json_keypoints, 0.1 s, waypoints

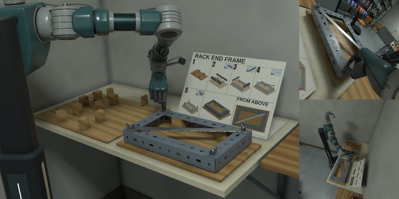R 297 -442 78, -6 -1 -100, -99 -10 6, 0, tips 12 40 121, 17 58 123, 6 43 65, -10 40 59, -21 40 53. Base. Camera -1122 -646 633, 92 17 -34, 15 -99 -7
{"arm": {"points": [304.2, -440.7, 198.2, 306.8, -441.0, 77.9, 286.9, -443.0, 79.1], "thumb": [11.7, 40.3, 121.2], "index": [16.9, 57.6, 122.6], "middle": [6.3, 43.3, 65.2], "ring": [-9.9, 39.9, 58.8], "little": [-21.3, 40.0, 53.4]}, "base": [0.0, 0.0, 0.000]}

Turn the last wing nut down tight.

{"arm": {"points": [303.2, -445.1, 196.4, 305.4, -446.0, 76.1, 286.3, -440.3, 77.3], "thumb": [18.7, 50.9, 118.1], "index": [18.1, 49.4, 120.5], "middle": [6.3, 44.3, 63.2], "ring": [-10.6, 41.5, 56.9], "little": [-21.1, 40.6, 52.1]}, "base": [-0.1, -0.1, 0.000]}
